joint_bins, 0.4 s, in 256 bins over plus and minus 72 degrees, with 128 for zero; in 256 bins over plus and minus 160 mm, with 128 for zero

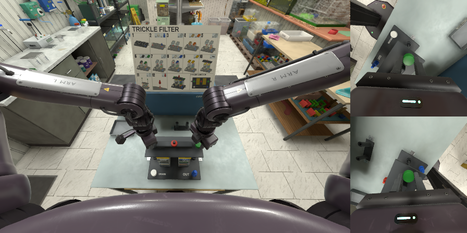R joints 123 27 -130 127 -54 10 -120, 361 -111 218, 0 0 -100, -84 -55 0, 29. L joints 111 35 -117 126 -68 6 121, 364 119 218, 0 0 -100, 84 54 0, 30. Torso joints 871. Base. Head 0 52. Camera 131 0 725, 61 0 -79, 0 -100 0

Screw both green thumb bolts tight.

121 133 135 127 120 126 193 0 133 126 122 129 133 130 62 0 127 128 128 128 128 128
